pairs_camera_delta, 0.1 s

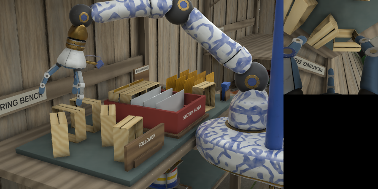R -246 -3 1239, -24 95 21, -24 15 -96, 131, tips 0 -74 147, 64 37 147, -63 37 147. Base. Camera 1373, -1 -96 -27

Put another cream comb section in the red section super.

position x=+0 y=+1 z=-1 rotation rx=+0.1 ry=+0.0 rz=-0.1 grip=-1 index index_x=+0 index_y=+0 index_z=+0 middle middle_x=+1 middle_y=+0 middle_z=-1 | base forward=+0 left=+38 turn_left=+0.0
